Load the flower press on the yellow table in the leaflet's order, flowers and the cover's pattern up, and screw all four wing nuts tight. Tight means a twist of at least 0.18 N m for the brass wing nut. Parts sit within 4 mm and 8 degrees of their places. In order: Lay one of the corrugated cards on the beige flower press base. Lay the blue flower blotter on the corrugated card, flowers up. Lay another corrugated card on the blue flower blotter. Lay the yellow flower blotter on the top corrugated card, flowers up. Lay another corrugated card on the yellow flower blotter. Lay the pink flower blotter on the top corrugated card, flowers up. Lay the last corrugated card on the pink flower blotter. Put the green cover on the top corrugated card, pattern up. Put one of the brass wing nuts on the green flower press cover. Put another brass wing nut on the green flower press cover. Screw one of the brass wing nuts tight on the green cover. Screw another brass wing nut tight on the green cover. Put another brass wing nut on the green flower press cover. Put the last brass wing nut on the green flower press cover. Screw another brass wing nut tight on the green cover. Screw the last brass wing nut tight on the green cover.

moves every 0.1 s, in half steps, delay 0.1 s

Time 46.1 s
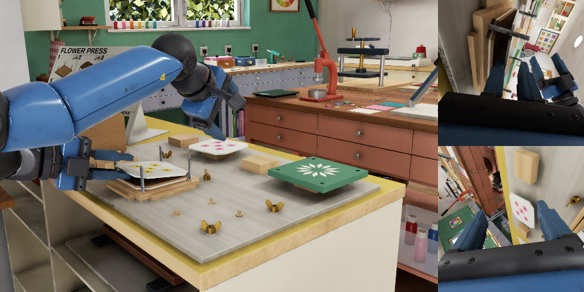C515 R505546473538557573461581457079e430525372 L456566457586523545518403515024e332525443

L447496467496496497500
L444494484484490495500
L450492508474484493503
L458490524471480492500
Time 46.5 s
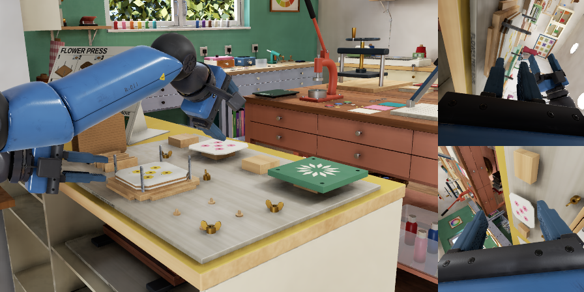C515 R505546473538557573461581457079e430525372 L444564452584525548514404524024e325523448

L466488529471480492500
L469488532470480491500
L470488534469480492500
L471488535469480492500
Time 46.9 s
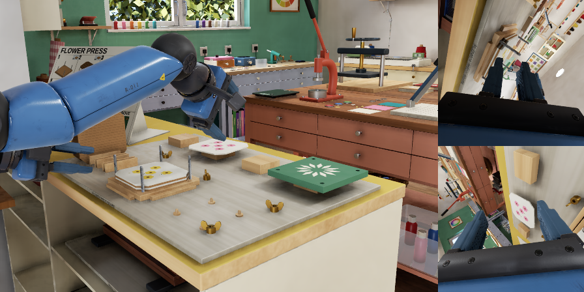C515 R505546473538557573461581457079e430525372 L437562459578531554503412547027e318521450

L472490537470480491500
L476490535470480491500
L476488535471480492500
L476488537471480492500
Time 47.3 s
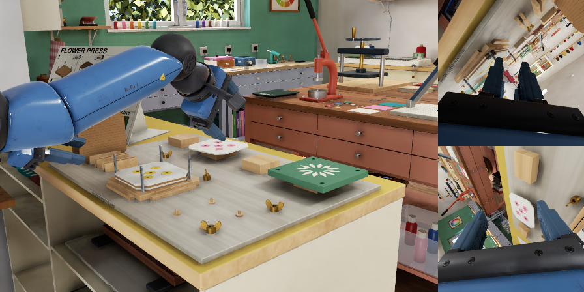C515 R505546473538557573461581457079e430525372 L431560467572540557489426566027e312519447

L476490537469480492500
L476488537469480492500
L476488537471480492500
L476490537471480492500
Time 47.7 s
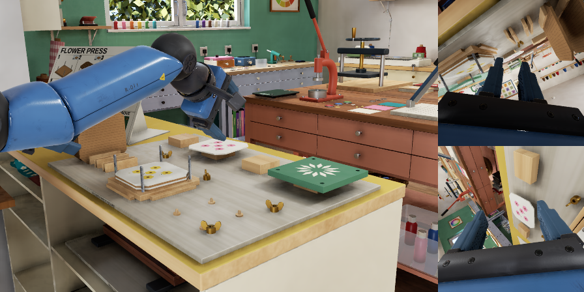C515 R505546473538557573461581457079e430525372 L426557475566549557474444579027e308517440

L476490537470480491500
L478488536470480491500
L478488536469480492500
L478488536469480492500
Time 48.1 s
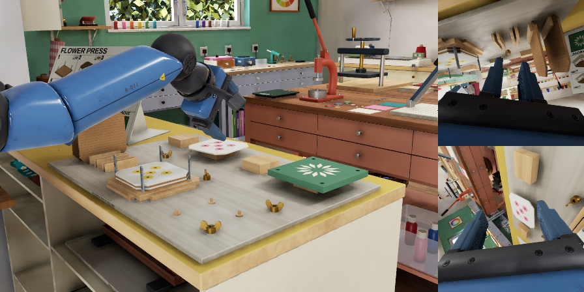C515 R505546473538557573461581457079e430525372 L421555483561558554458466584027e308517429

L478490536471480492500
L478490536471480492500
L477490534471480492500
L482490530474484493500
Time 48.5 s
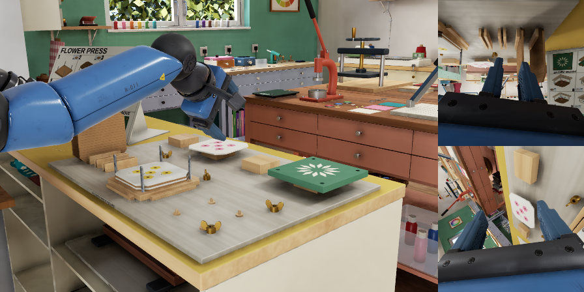C515 R505546473538557573461581457079e430525372 L416553491557567548444488582027e315518419

L487492523479488495500
L491494514489492497500
hold
hold
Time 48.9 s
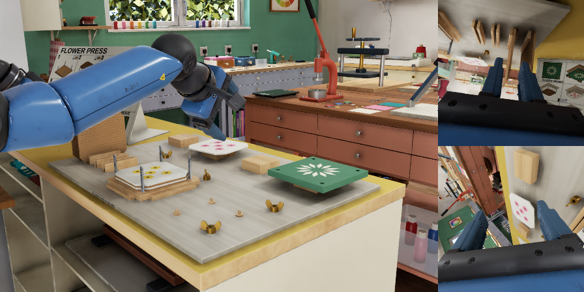C515 R505546473538557573461581457079e430525372 L413551496556570544437500578027e322520416

hold
L505506504
L509514509
L516522514498498501500
L523530518
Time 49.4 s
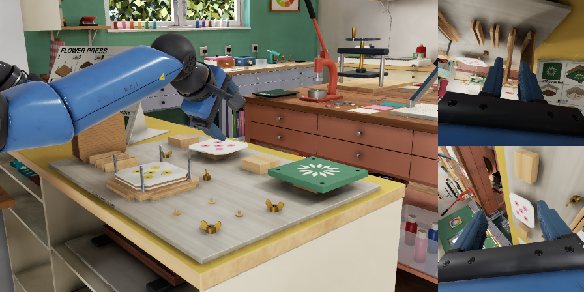C515 R505546473538557573461581457079e430525372 L414553497555570544437500578027e323520417

L525530521
L522528520
L516522514
L511514508
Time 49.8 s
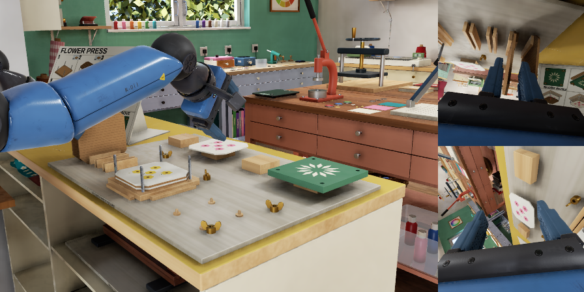C515 R505546473538557573461581457079e430525372 L419559501555571544437501577027e328523421

L505506504
hold
hold
L499500498501500502473
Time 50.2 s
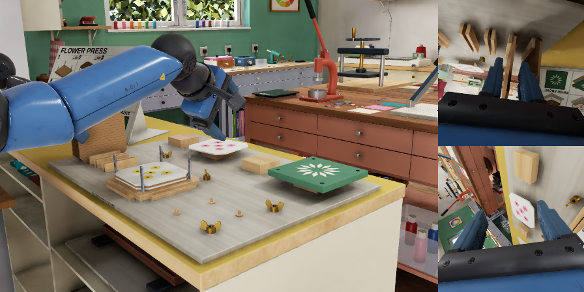C515 R505546473538557573461581457079e430525372 L421561502555571544437500577027e329523423

hold
L502498499500500500500
hold
L500500500
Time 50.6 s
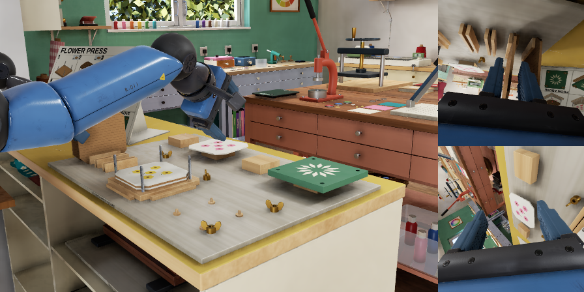C515 R505546473538557573461581457079e430525372 L421561502554571545437500577011e329523423

hold
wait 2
L500498500
L500484500
L500464500
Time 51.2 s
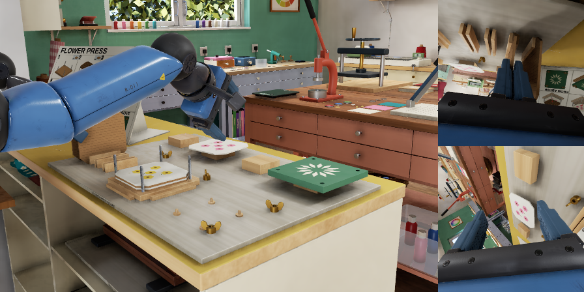C515 R505546473538557573461581457079e430525372 L421561502554571545437500577007e329523423

L500440500
L500424500
L501418497494500497500
L503424494487498493500
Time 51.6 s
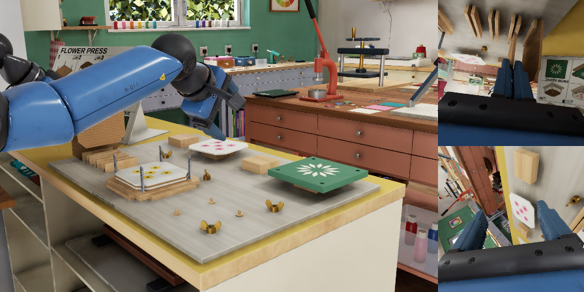C515 R505546473538557573461581457079e430525372 L421549502554571545437500577007e330524424

L507450492480496488500
L510476488473496483500
L510490486472496481500
L510494484470496482500
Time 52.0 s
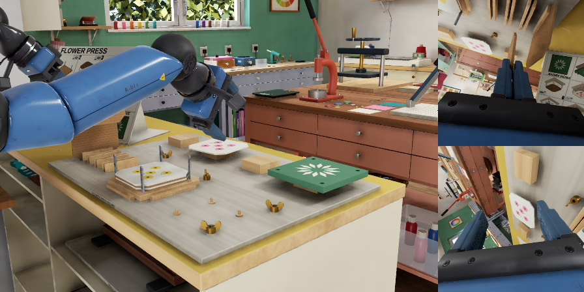C515 R505546473538557573461581457079e430525372 L422538500560572535436517575007e335525426

L511498483469496480500
L512500480469496480500
L517500476470496482500
L520502474470496482500
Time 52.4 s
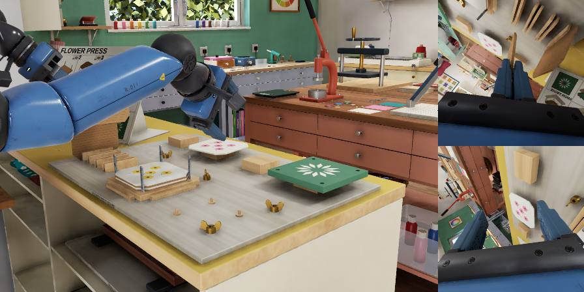C515 R505546473538557573461581457079e430525372 L425537496570569521438543566007e337525426

L525504469469496480500
L530504462469496480500
L533506456469496480500
L538508451470496482500
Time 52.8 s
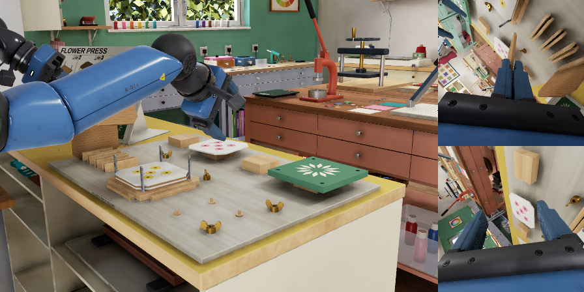C515 R505546473538557573461581457079e430525372 L431538488580560507445568548007e335525424

L542510447470496482500
L546510445469496480500
L546512442469496480500
L547514444469496480500
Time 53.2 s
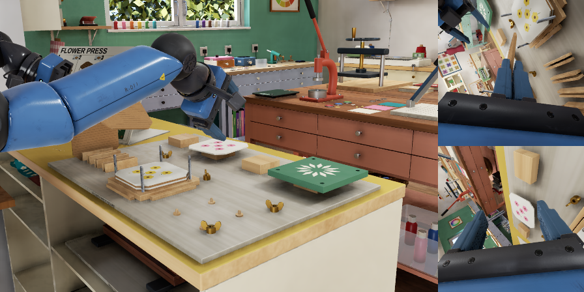C515 R505546473538557573461581457079e430525372 L439540477586550498453582531007e332524424

L543514448469496480500
L540516452469496480500
L534518457470496482500
L531520464470496482500
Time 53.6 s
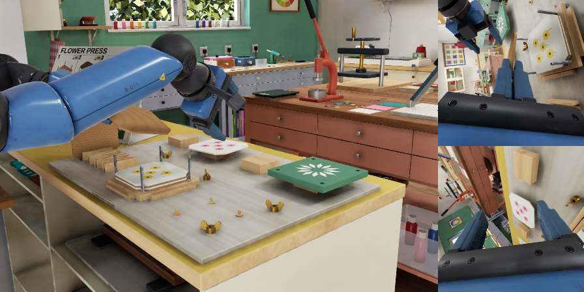C515 R505546473538557573461581457079e430525372 L449543466593536490465593509007e329524427

L525524471472496481500
L520528478473496483500
L511526487483496489500
L504518495
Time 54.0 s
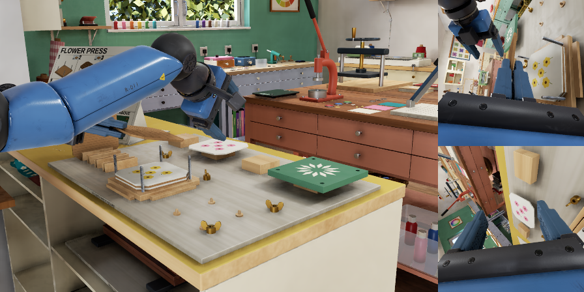C515 R505546473538557573461581457079e430525372 L455549459597520487478597486007e328524429

L500510500
hold
hold
hold
